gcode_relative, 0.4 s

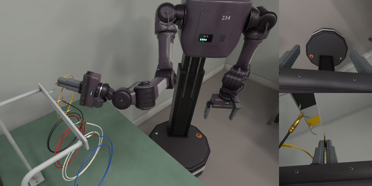R 506 -588 389, -6 -97 22, -23 23 95, 5. L 356 47 120, 0 0 -100, 0 -100 0, 110. Camera 1001 -313 741, -79 -3 -61, -5 100 2

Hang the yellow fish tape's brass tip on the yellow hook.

T1 G91 G1 X2.2 Y-2.6 Z-4.4 A-0.2 B-0.1 C0.2 S0.0
T2 G91 G1 X0.0 Y-0.1 Z0.0
